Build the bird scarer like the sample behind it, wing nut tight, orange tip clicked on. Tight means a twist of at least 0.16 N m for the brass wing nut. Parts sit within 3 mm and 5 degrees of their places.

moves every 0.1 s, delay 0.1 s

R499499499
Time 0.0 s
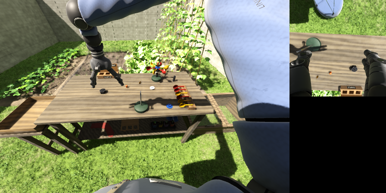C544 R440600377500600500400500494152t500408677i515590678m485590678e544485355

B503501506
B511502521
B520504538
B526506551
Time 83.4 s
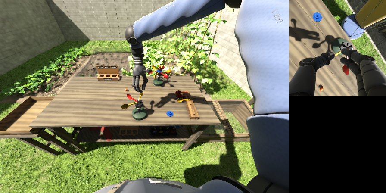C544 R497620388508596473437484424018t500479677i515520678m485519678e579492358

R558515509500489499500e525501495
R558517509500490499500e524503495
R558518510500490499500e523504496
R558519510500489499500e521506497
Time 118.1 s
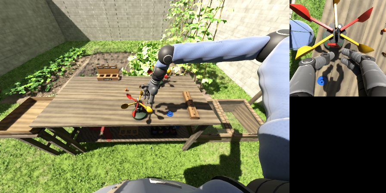C544 R505638377475596507477487597019t500478677i515520678m485520678e631537354

hold
hold
hold
hold
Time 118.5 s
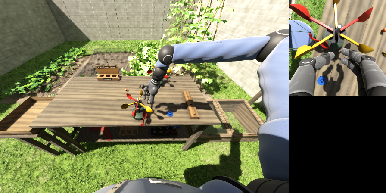C544 R505638377475596507477487597019t500478677i515520678m485520678e631537354

hold
hold
hold
hold
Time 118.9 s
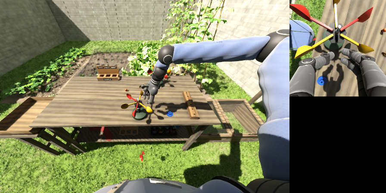C544 R505638377475596507477487597019t500478677i515520678m485520678e631537354

hold
hold
hold
hold
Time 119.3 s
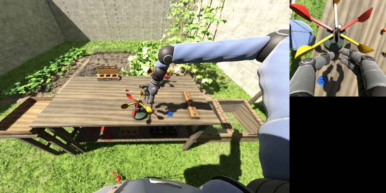C544 R505638377475596507477487597019t500478677i515520678m485520678e631537354

hold
hold
hold
hold
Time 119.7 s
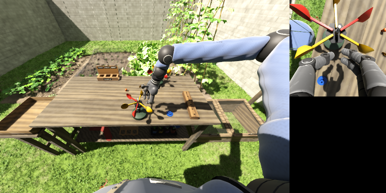C544 R505638377475596507477487597019t500478677i515520678m485520678e631537354

hold
hold
R499488499
R499476499500498500500m500499500e503486495
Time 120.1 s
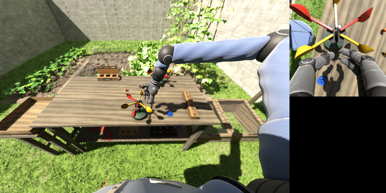C544 R505638377475597507477487597019t500478677i515520678m485520678e631537354

R499471498500490500500
R498473496500480500500
R498480496500469500500
R498488497500460500500e494490501
